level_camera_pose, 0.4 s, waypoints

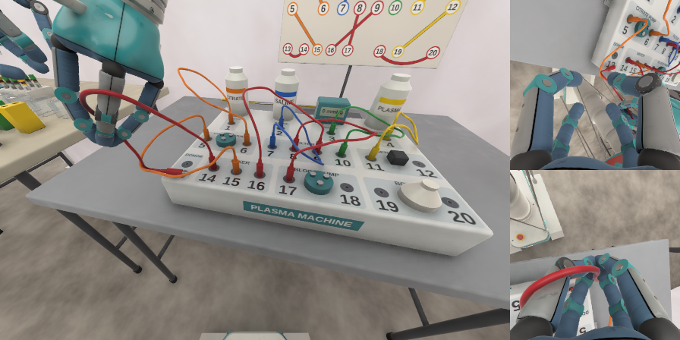R -171 97 174, -42 85 -33, -51 8 86, 0, tips 0 -5 123, 4 0 123, 0 5 123, -4 0 125. L -293 36 268, 43 90 7, 50 -30 81, 41, tips 0 27 123, 28 0 124, 0 -28 123, -28 0 123. Base. Head 0 41. Camera 1053, 0 66 75, 100 0 0
R457524293458585467449508586000t500500500i500500500m500500500r500500500 L427509317543590507550470581041t500500500i500500500m500500500r500500500 B500500500 E500500

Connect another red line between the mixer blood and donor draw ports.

R465500302455589496436471571000t500535461i457500438m500457439r546500434 L427509317543590507550470581042i499500500
